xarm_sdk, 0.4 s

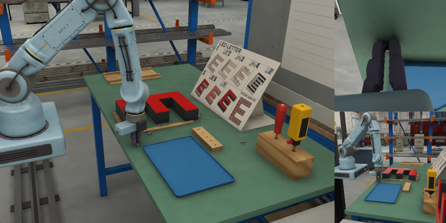R 431 -128 15, 0 0 -100, 96 29 0, 8. Base. Camera 124 -1131 622, 35 83 -42, 92 -39 1
arm.set_servo_cartesian([430.6, -128.0, 15.0, 179.7, 0.1, 107.0])
arm.set_gripper_position(91)
base.move(0.0, 0.0, 0.0)

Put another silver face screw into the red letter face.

arm.set_servo_cartesian([434.1, -116.9, 80.9, 179.4, -7.4, 105.3])
arm.set_gripper_position(64)
base.move(0.0, 0.2, 0.0)
